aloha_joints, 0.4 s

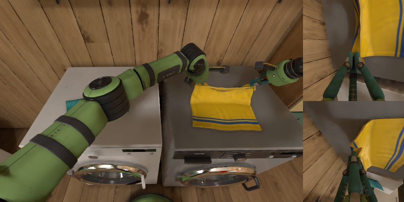R joints 49 61 -28 74 -105 77 -109, 588 -465 138, 50 17 -85, -81 -26 -53, 5. L joints 81 -17 -79 45 -116 57 -14, 604 -233 140, 42 -45 -79, -90 -30 -31, 6. Torso joints 740. Camera 128 -2 556, 65 -1 -76, -1 -100 0
[1.416, -0.292, -1.370, 0.791, -2.018, 0.997, -0.243, 0.06, 0.851, 1.073, -0.495, 1.299, -1.826, 1.338, -1.894, 0.05, 0.740]

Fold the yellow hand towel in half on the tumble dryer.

[1.389, -0.305, -1.383, 0.752, -2.027, 0.959, -0.263, 0.04, 0.834, 1.059, -0.508, 1.279, -1.839, 1.300, -1.907, 0.00, 0.740]
